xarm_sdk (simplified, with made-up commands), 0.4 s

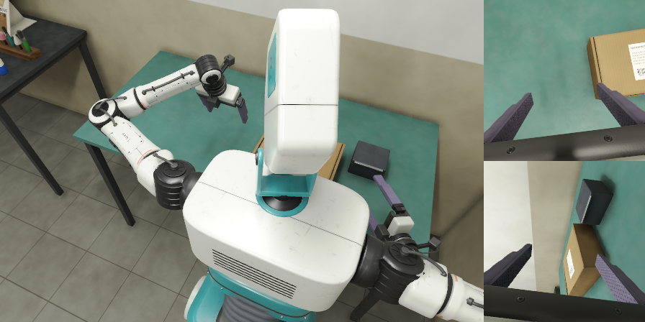R 386 -203 170, 83 52 -18, -19 -3 -98, 120. L 465 319 232, 37 -1 -93, -1 -100 0, 120. Base. Camera -290 -77 1018, 58 26 -77, 42 -91 1
right.set_servo_cartesian([385.5, -203.0, 169.8, -100.2, 4.4, -58.7])
right.set_gripper_position(796)
left.set_servo_cartesian([465.0, 318.7, 231.6, 179.7, -22.0, -0.2])
left.set_gripper_position(796)
base.move(0.0, 0.0, 0.0)

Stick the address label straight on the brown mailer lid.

finish()
